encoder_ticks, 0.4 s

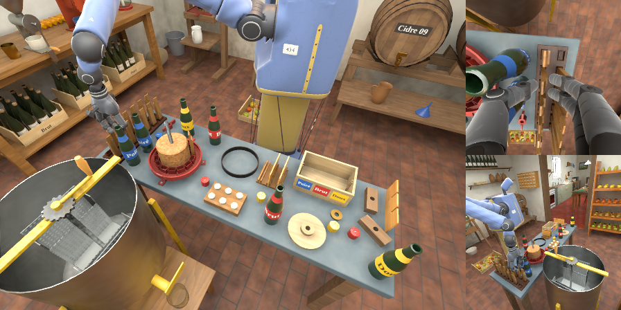R joints -16 118 -7 102 -62 19 -145, 571 -762 152, -1 -3 -100, -27 -96 4, 19, tips 0 -22 177, 15 20 178, -15 20 178. Torso joints 610. Base. Camera 1216 -144 824, -65 -10 -75, -17 99 1
1867,3389,1965,3207,1348,2267,395,19,0,-22,177,15,20,178,-15,20,178,610,0,0,2048

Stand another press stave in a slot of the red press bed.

1863,3386,1966,3207,1353,2261,397,19,0,-22,177,15,20,178,-15,20,178,610,0,0,2048
